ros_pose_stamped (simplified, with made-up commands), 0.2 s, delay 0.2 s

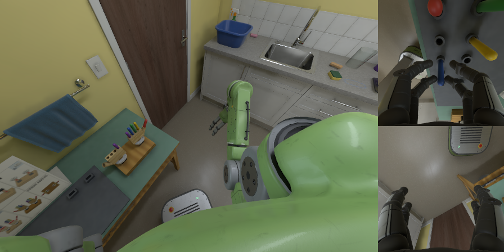R 380 -341 262, 0 0 -100, 0 100 0, 126, tips 18 -74 147, 18 74 147, -18 74 147, -18 -74 147. L 52 658 90, 13 -22 -97, 86 51 0, 32, tips 19 24 147, 18 -24 147, -18 -15 147, -18 16 147. Base. Camera 96 -23 850, 51 -20 -84, -36 -93 0
right_pose: {position: {x: 0.3802, y: -0.3410, z: 0.2620}, orientation: {x: 0.000, y: -1.000, z: 0.000, w: 0.001}}
right_gripper: {position: 0.1261}
right_thumb: {thumb_x: 0.0184, thumb_y: -0.0739, thumb_z: 0.1467}
right_index: {index_x: 0.0184, index_y: 0.0737, index_z: 0.1467}
right_middle: {middle_x: -0.0184, middle_y: 0.0737, middle_z: 0.1467}
right_ring: {ring_x: -0.0184, ring_y: -0.0737, ring_z: 0.1467}
left_pose: {position: {x: 0.0516, y: 0.6575, z: 0.0900}, orientation: {x: 0.490, y: 0.862, z: -0.063, w: 0.111}}
left_gripper: {position: 0.0317}
left_thumb: {thumb_x: 0.0186, thumb_y: 0.0239, thumb_z: 0.1466}
left_index: {index_x: 0.0184, index_y: -0.0237, index_z: 0.1468}
left_middle: {middle_x: -0.0184, middle_y: -0.0154, middle_z: 0.1469}
left_ring: {ring_x: -0.0184, ring_y: 0.0158, ring_z: 0.1471}
base: {forward: 0.0000, left: 0.0000, turn_left: 0.000}

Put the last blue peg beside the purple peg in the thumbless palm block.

right_pose: {position: {x: 0.3802, y: -0.3408, z: 0.2621}, orientation: {x: 0.000, y: -1.000, z: 0.000, w: 0.001}}
right_index: {index_x: 0.0184, index_y: 0.0736, index_z: 0.1467}
right_middle: {middle_x: -0.0184, middle_y: 0.0736, middle_z: 0.1467}
right_ring: {ring_x: -0.0184, ring_y: -0.0736, ring_z: 0.1467}
left_pose: {position: {x: 0.0516, y: 0.6577, z: 0.0900}, orientation: {x: 0.490, y: 0.862, z: -0.063, w: 0.111}}
left_gripper: {position: 0.0320}
left_thumb: {thumb_x: 0.0186, thumb_y: 0.0240, thumb_z: 0.1466}
left_index: {index_x: 0.0184, index_y: -0.0240, index_z: 0.1469}
left_middle: {middle_x: -0.0184, middle_y: -0.0069, middle_z: 0.1461}
left_ring: {ring_x: -0.0184, ring_y: 0.0063, ring_z: 0.1453}
